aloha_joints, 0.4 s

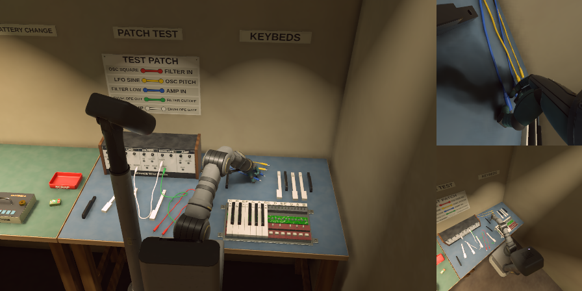R joints 15 59 0 71 -63 23 49, 623 -230 0, -12 -39 -91, 95 -32 1, 10, tips 14 23 90, 15 55 91, 5 36 62. Torso joints 572. Base. Camera -848 -149 1244, 81 6 -58, 7 -100 0
[0.268, 1.030, -0.006, 1.239, -1.104, 0.407, 0.849, 0.12, 0.014, 0.023, 0.090, 0.015, 0.055, 0.091, 0.005, 0.036, 0.062, 0.572, 0.000, 0.000, 0.000]

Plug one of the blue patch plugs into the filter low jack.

[0.269, 1.032, -0.006, 1.239, -1.103, 0.408, 0.848, 0.03, 0.014, 0.028, 0.090, 0.015, 0.049, 0.091, 0.005, 0.036, 0.062, 0.572, 0.000, 0.000, 0.000]
